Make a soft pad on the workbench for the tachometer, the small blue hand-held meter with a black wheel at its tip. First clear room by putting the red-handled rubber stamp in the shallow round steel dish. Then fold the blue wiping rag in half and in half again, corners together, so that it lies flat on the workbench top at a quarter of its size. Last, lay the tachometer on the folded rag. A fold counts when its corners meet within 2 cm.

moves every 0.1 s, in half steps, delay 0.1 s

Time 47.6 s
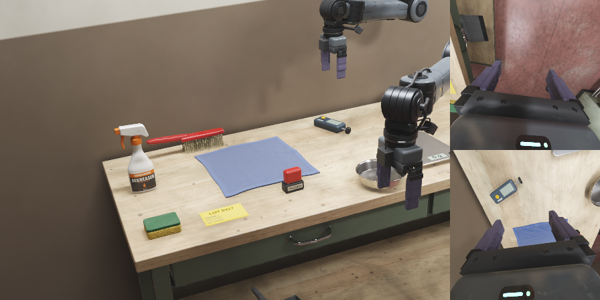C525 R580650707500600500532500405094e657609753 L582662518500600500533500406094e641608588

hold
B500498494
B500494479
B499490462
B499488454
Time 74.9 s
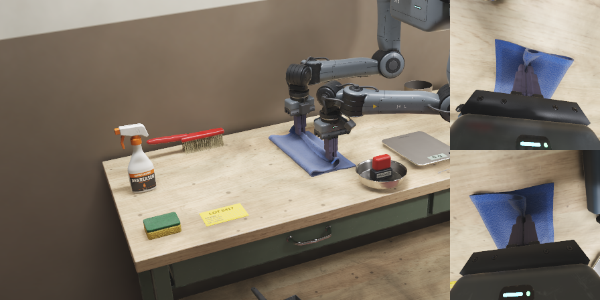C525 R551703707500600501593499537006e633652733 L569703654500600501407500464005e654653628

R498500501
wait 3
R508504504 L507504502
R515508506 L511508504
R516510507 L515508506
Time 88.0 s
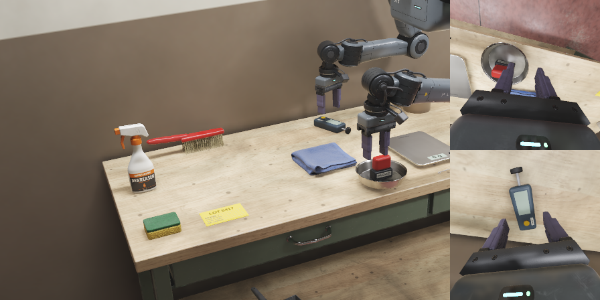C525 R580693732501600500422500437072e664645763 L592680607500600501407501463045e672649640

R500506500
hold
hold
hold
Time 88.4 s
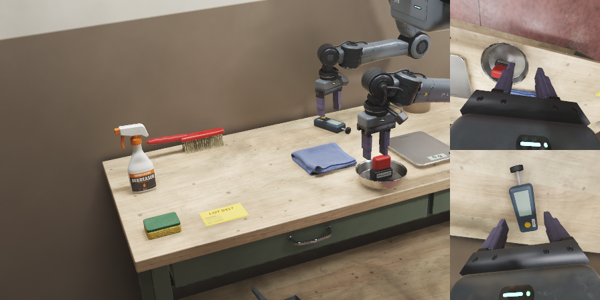C525 R580695732501600500422501437075e664645762 L592680607500600501407501463045e672649640

hold
L489504506500500500497
L477512516500500500486
L457522530
L440530541500502500481
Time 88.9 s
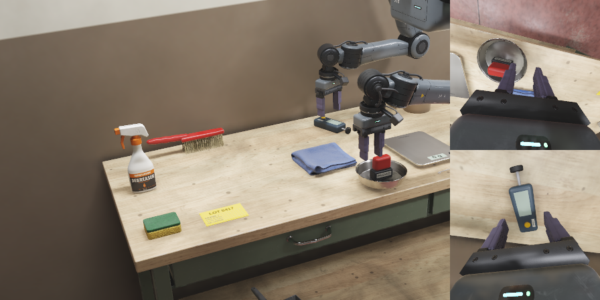C525 R580695732501600500422501437075e664645762 L589682609500600501407501463032e671650638

L427536549
L419540556498502501489
L420540557
L425540554500502500494
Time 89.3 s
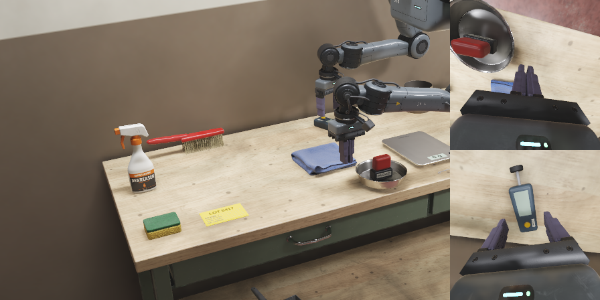C525 R580695732501600500422501437075e664645762 L572691620501600499407500464006e661652631

L439542545
L455544534
L472550523
L483552517
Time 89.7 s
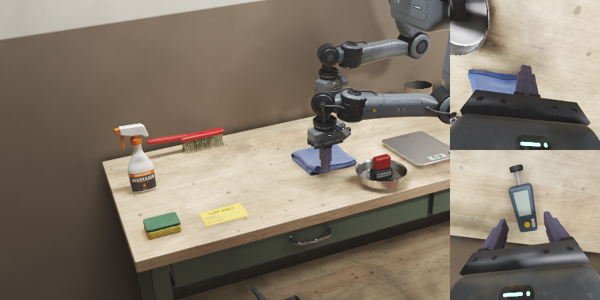C525 R580695732501600500422501437075e664645762 L560700629501600499406501465000e650653626

L490544510
L495532507
L497516503
hold
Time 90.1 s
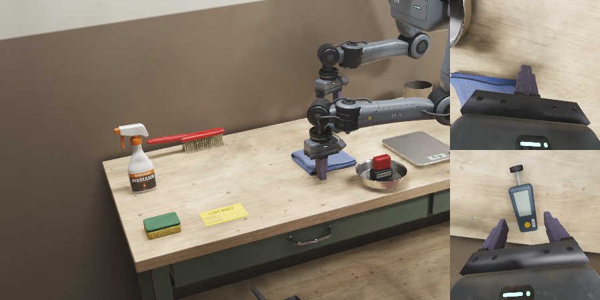C525 R580695732501600500422501437075e664645762 L558709632501600500406501465000e647653624

hold
hold
L498500504
L495500509
L493500514
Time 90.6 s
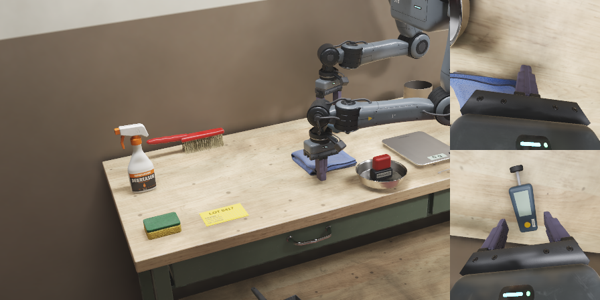C525 R580695732501600500422501437075e664645762 L558709632501600500406500465000e647653624

L491500515
L492500512
L493500511
hold
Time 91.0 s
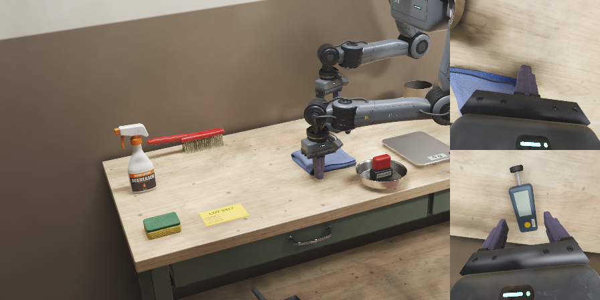C525 R580695732501600500422501437075e664645762 L556709635501600500406501465000e645652624

hold
L500500500
hold
R500502500 L500498500
R498508501 L504494492
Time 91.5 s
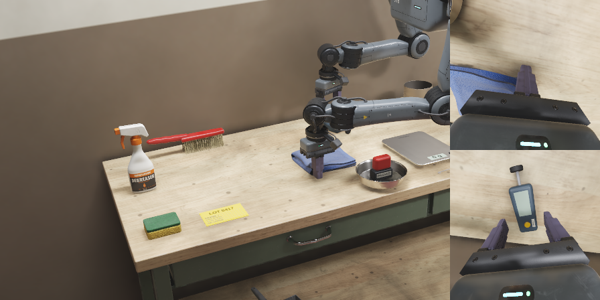C525 R580695732501600500422501437075e664645762 L555709635501600500406500465000e644652624

R498518501498498501497 L508490481
R499530498 L510480468
R499540498 L512468461
R497542500501500502500 L514448457
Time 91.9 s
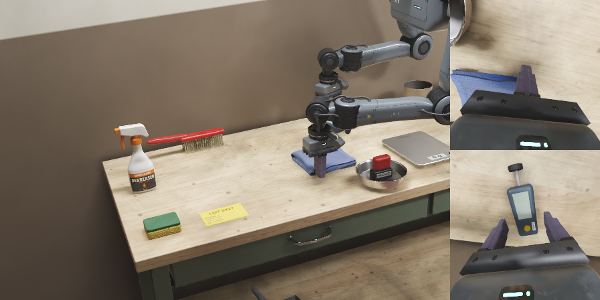C525 R580700732501600500423500437075e665645759 L557706630500600500406500465000e646653624

R498540501501500502496 L516434453
R501532502 L520436442
R500520500 L524444431
R500510500 L529456422
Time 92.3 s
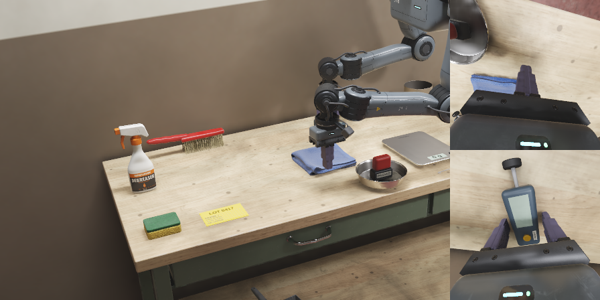C525 R580708732500600500423500437068e666645755 L561692618500600500406500465000e649653628

L529466419
L526472424
L522476435
L516484456
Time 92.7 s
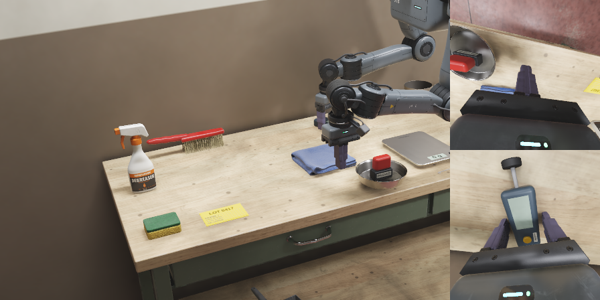C525 R580709732500600500423500437068e666645754 L568685601500600500406500465000e649652631

L511492473
R500500500 L504496486
hold
hold
